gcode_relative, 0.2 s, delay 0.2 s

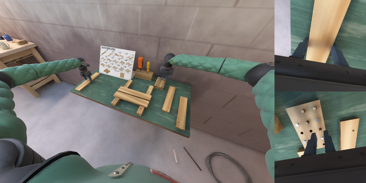R 892 -112 84, 0 0 -100, -21 -98 0, 19. L 809 675 16, 0 0 -100, -20 -98 0, 57. Base. Head 11 45. Camera 145 19 642, 68 13 -72, 18 -98 0

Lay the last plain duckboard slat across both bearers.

T2 G91 G1 X-0.2 Y-0.2 Z1.9 A0.0 B0.0 C0.0 S47.4
